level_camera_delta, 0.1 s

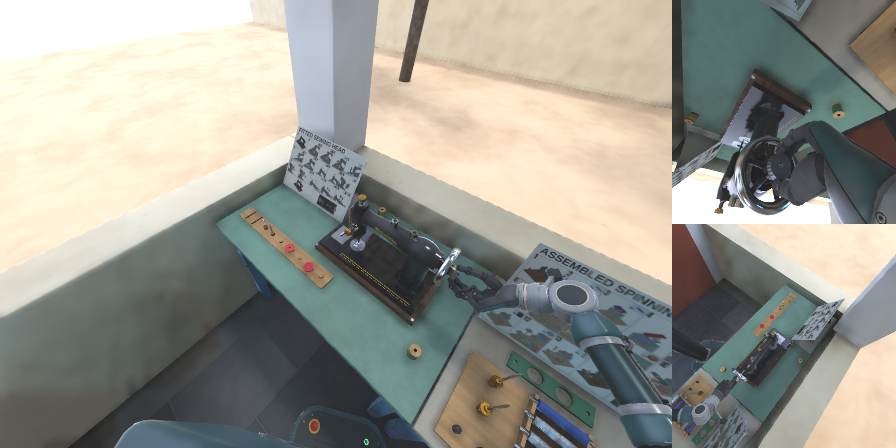R 328 570 319, -73 0 68, -16 97 -18, 32, tips 10 23 124, 24 69 126, 6 70 125, -10 43 56, -22 42 51. Base. Head 13 49. Camera 797, 0 75 66, 100 0 0

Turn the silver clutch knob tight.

R500500499500500501501t500500500i500501500m500500500r500500500l500500500 B500500500 E499500
